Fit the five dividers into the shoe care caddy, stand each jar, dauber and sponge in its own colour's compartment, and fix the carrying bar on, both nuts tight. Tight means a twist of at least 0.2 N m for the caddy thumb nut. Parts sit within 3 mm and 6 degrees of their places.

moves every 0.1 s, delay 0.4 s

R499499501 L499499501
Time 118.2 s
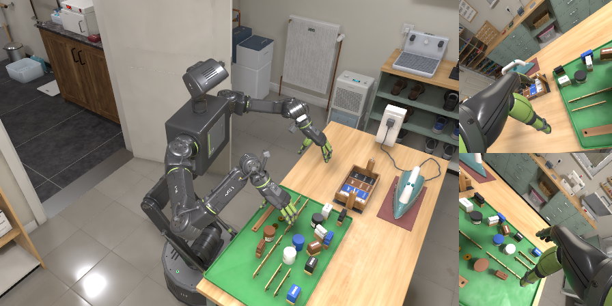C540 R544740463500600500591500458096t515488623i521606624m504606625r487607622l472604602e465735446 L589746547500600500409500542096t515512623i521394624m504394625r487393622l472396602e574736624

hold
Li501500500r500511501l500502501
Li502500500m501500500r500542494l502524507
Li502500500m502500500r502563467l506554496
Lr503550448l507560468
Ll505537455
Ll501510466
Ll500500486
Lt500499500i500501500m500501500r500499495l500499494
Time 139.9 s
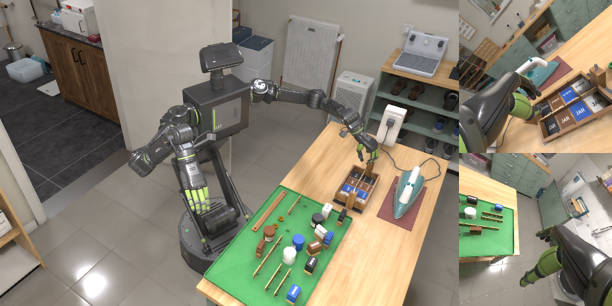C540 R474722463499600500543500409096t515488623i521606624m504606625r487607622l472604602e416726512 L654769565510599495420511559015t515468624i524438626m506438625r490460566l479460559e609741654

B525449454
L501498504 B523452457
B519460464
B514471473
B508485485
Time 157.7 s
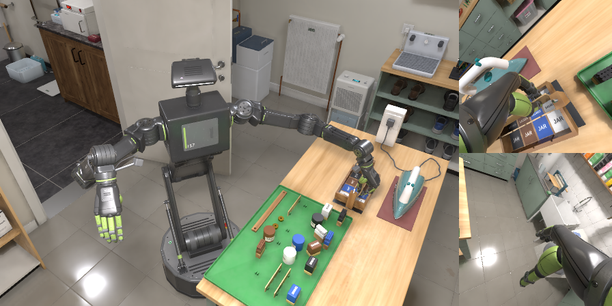C540 R414722434500600500521500402096t515488623i521606624m504606625r487607622l472604602e369726496 L648790538478596517419472551000t516461624i524448625m507447625r490457556l478459551e591743602

L500504502505500496500
L500504502
L500503502500500500500
hold
L501500501
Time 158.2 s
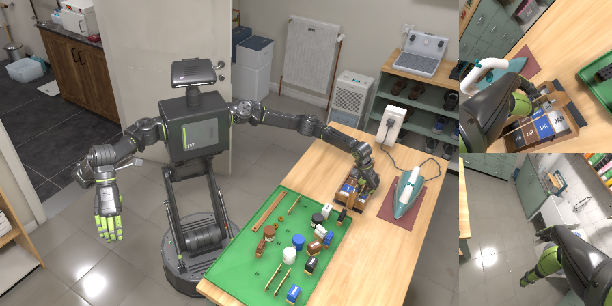C540 R414722434500600500520500402096t515488623i521606624m504606625r487607622l472604602e369726496 L647791538483596524418473550000t516461624i524448625m507447625r490457556l478459551e591743601

L502500501499500499500
L502500502498500497500t499487495i499505498
L501499503497500494500
L499499504494499490500
L496500506491499486500
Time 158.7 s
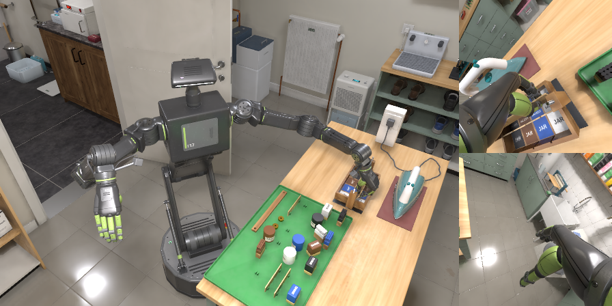C540 R414722434500600500521500402096t515488623i521606624m504606625r487607622l472604602e369726496 L648792538482596524418473550000t516461624i524448625m507447625r490457556l478459551e591744600

L494500507489500484500
L494502507490500485500
L495503505494500491500
L498503503
L500503501499500500500
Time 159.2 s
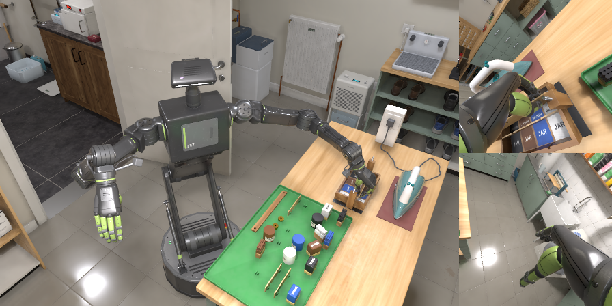C540 R414722434500600500521500402096t515488623i521606624m504606625r487607622l472604602e369726496 L647792538500599513415493552000t516461624i524448625m507447625r490457556l478459551e591742611

hold
L500502502
L500501502
L500495502501501502500
L501488501503501504500
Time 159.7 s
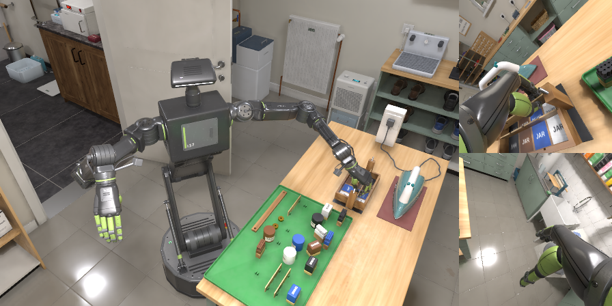C540 R414722434500600500521500402096t515488623i521606624m504606625r487607622l472604602e369726496 L646793539511599505415507552000t515461624i524448625m507447625r490457556l478459551e590737620

L503489500507500507500
L504495499511501511500e503512469
L504500499513502513500
L503500499512502512500
L501500500507501507500
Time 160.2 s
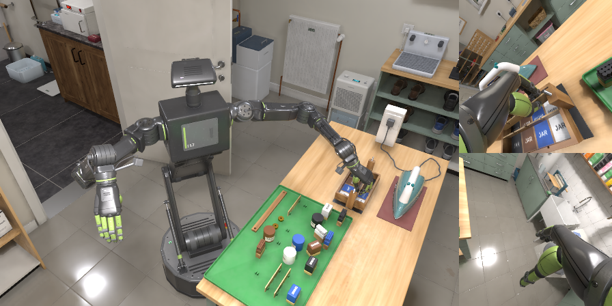C540 R414722434500600500521500402096t515488623i521606624m504606625r487607622l472604602e369726496 L647790539504599510415498552000t515461624i525447625m507447625r490457556l478459551e591739617

L500499501502500502500
hold
hold
L500502501506501497500
L500506500511503495500
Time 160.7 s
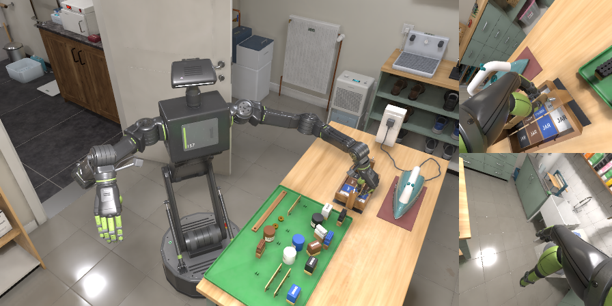C540 R414722434500600500521500402096t515488623i521606624m504606625r487607622l472604602e369726496 L647790538488596526418476552000t515461624i524448625m507447625r490457556l478459551e591742603

L500507499
L501504501
L500502502
L499501501
L500500501
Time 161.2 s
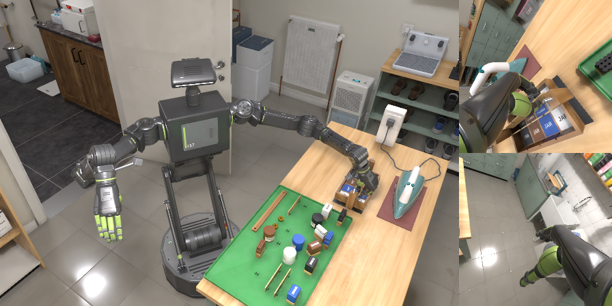C540 R414722434500600500520500402096t515488623i521606624m504606625r487607622l472604602e369726496 L647791538493593535419474552000t515461624i525448625m507447625r490457556l478459551e591743600

L502500501
L502499501498500498500
L500499502496500494500
L498499504493500490500
L496499505491500486500
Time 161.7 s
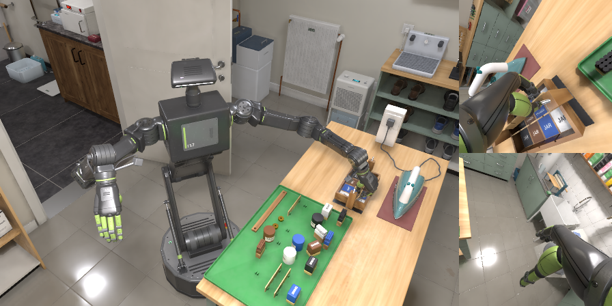C540 R414722434500600500521500402096t515488623i521606624m504606625r487607622l472604602e369726496 L648793538493593536419474552000t515461624i525447625m507447625r490457556l478459551e591744599

L494501506490500484500
L493503506490500485500
L495503504493500491500
hold
hold
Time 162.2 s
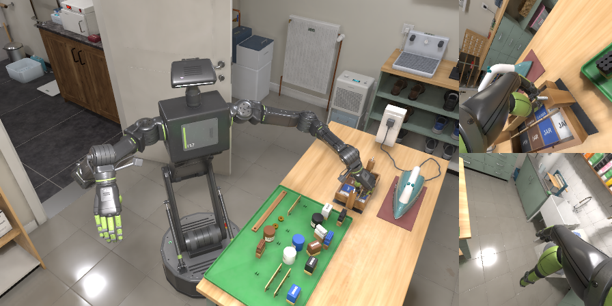C540 R414722434500600500521500402096t515488623i521606624m504606625r487607622l472604602e369726496 L647793538510596525416494554000t515461624i525447625m507447625r490457556l478459551e591743608

L499496502
L499490502501500502500
L502489501504500505500t501488496i498506498
L503493500508501509500
L503497499511502511500
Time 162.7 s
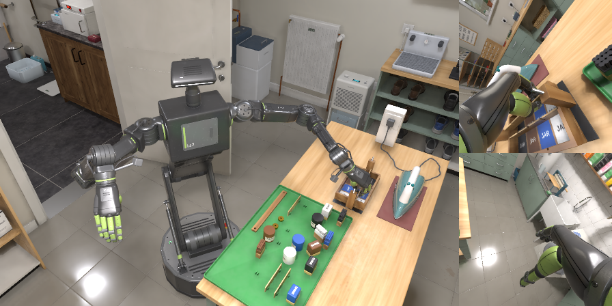C540 R414722434500600500521500402096t515488623i521606624m504606625r487607622l472604602e369726496 L646792539520596517416508554000t515461624i525447625m507447625r490457556l478459551e590739617

L503499498511502511500
L503500498510501510500
L502501499509501509500
L500500500506501506500
hold
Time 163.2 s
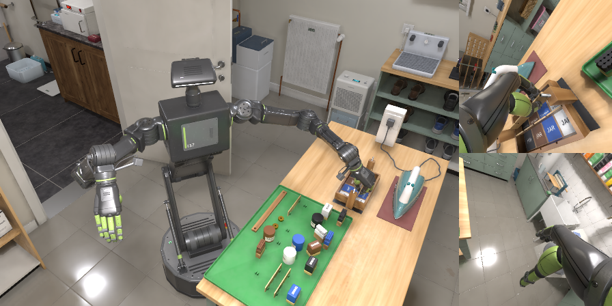C540 R414722434500600500521500402096t515488623i521606624m504606625r487607622l472604602e369726496 L647789539505595532418486555000t515461624i524447626m507447625r490457556l478459551e591743606

hold
hold
L500503501506502496500
L499506500511503494500
L499506500508502496500
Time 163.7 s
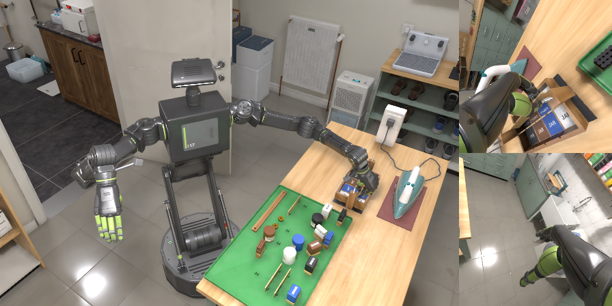C540 R414722434500600500521500402096t515488623i521606624m504606625r487607622l472604602e369726496 L648790538497592540420473554000t515461624i524447626m507447625r490457556l478459551e591744598

L500504501
L500502502
L500501501
hold
L501499501499500500500
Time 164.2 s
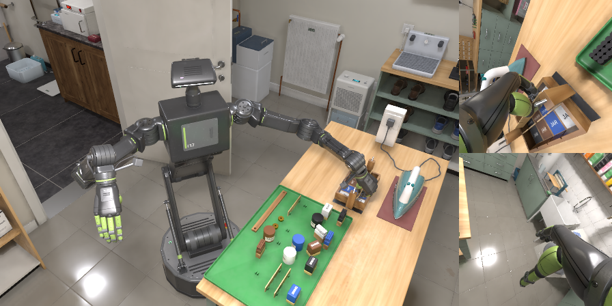C540 R414722434500600500521500402096t515488623i521606624m504606625r487607622l472604602e369726496 L648792538503587550420472554000t515461624i524447626m507447625r490457556l478459551e590745595

L502499501498500498500
L501499502496500494500
L498499504493499490500
L496499505491499486500
L494501506490500484500
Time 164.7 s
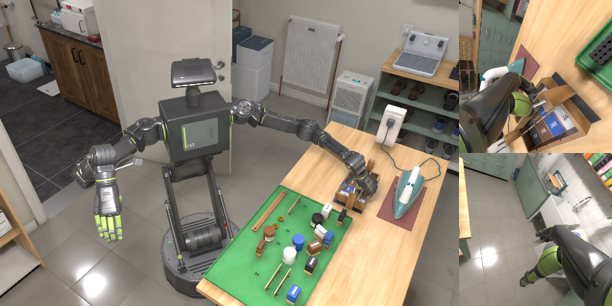C540 R414722434500600500521500402096t515488623i521606624m504606625r487607622l472604602e369726496 L648793538504587548420474554000t515461624i524448626m507447625r490457556l478459551e590745595

L493503506490501485500
L495504504494500491500
L498503502498500497500
hold
hold
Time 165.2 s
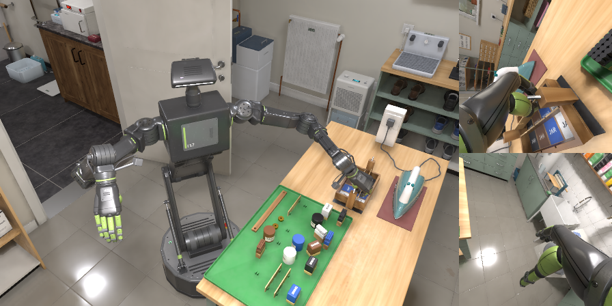C540 R414722434500600500521500402096t515488623i521606624m504606625r487607622l472604602e369726496 L647793539526590533417503556000t515461624i524447626m507447625r490457556l478459551e591744610

L499495502
L499489502501500502500
L501488501505501505500
L502493499509501509500
L502497498510501512500
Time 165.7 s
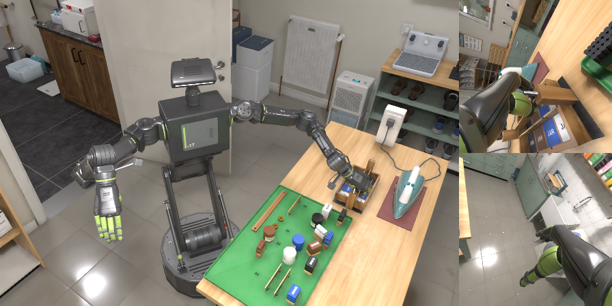C540 R414722434500600500521500402096t515488623i521606624m504606625r487607622l472604602e369726496 L646793539529590532418507556000t515461624i524447626m507447625r490457556l478459551e590743611

L502500498510502512500
L502500499510502511500
L501500499510502510500
hold
L499499501502501501500
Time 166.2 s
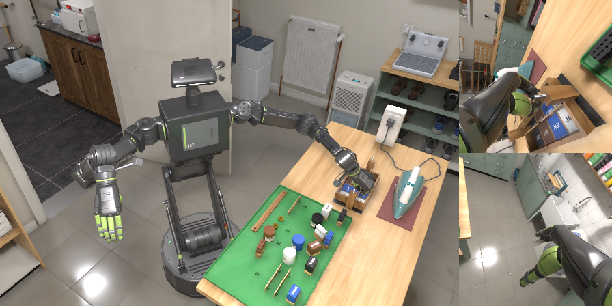C540 R414722434500600500521500402096t515488623i521606624m504606625r487607622l472604602e369726496 L647789539516589544419487557000t515461624i524447626m507447625r490457556l478459551e591744605

L500498501500500500500
hold
L499499500
hold
Lt501487495i498507497m499507497
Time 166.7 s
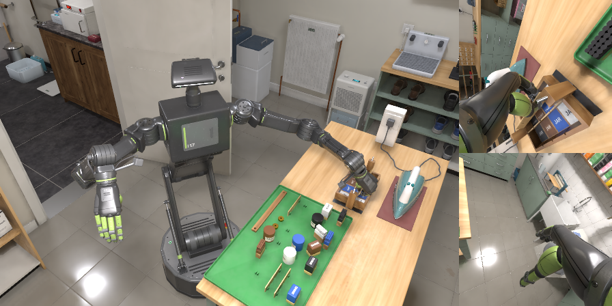C540 R414722434500600500521500402096t515488623i521606624m504606625r487607622l472604602e369726496 L647790538507584553423471557000t515461624i524447626m507447625r490457556l478459551e590745595

hold
L498498501
hold
hold
hold
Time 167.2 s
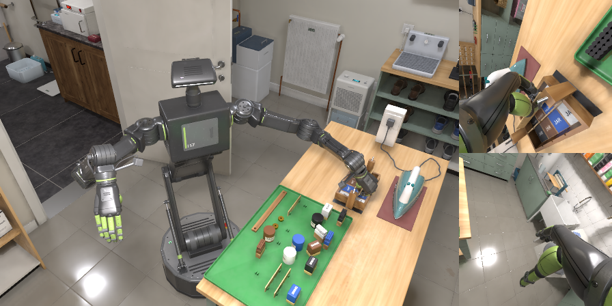C540 R414722434500600500521500402096t515488623i521606624m504606625r487607622l472604602e369726496 L647790538507585553423471557000t515461624i524448625m507447625r490457556l478459551e590745594

L500503500504501498500
L500507500507501495500
L499507500505501496500
L499505501
L498503500500500500500
hold
